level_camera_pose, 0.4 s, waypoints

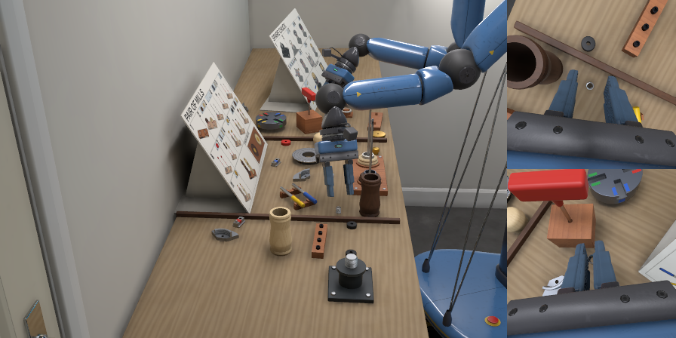R 193 721 1925, -61 71 -36, -52 -1 85, 12. L 182 730 1328, 7 89 -45, -99 0 -14, 37. Base. Camera 1614, -2 45 89, 100 4 0
R548680731439571464448499585012 L546683582507589455401500486037 B500500500

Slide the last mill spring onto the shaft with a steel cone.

R558662696450570450429500571006
